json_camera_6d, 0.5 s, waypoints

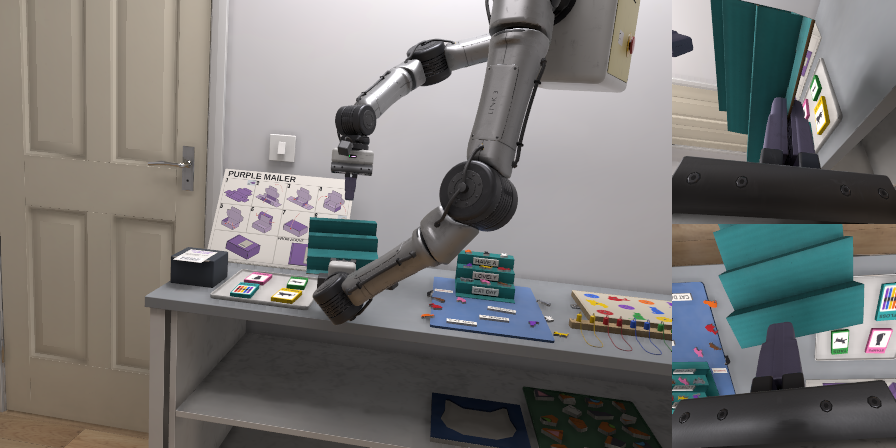R 31 -67 1404, -8 100 -2, -100 -8 3, 0. L 16 108 1304, 7 -19 98, -7 98 19, 1. Base. Camera 1250, 7 -98 -19
{"right": {"position": [0.031, -0.067, 1.404], "rotation": [-0.026, -0.018, -0.999, -0.996, -0.084, 0.027], "gripper": 0.000}, "left": {"position": [0.016, 0.108, 1.304], "rotation": [0.995, 0.079, -0.055, -0.067, 0.979, 0.194], "gripper": 0.001}, "base": [0.000, 0.000, 0.000]}

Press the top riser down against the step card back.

{"right": {"position": [0.031, -0.067, 1.406], "rotation": [-0.026, -0.017, -1.000, -0.996, -0.084, 0.027], "gripper": 0.001}, "left": {"position": [0.015, 0.108, 1.304], "rotation": [0.995, 0.080, -0.055, -0.068, 0.979, 0.194], "gripper": 0.000}, "base": [-0.010, -0.004, -0.136]}
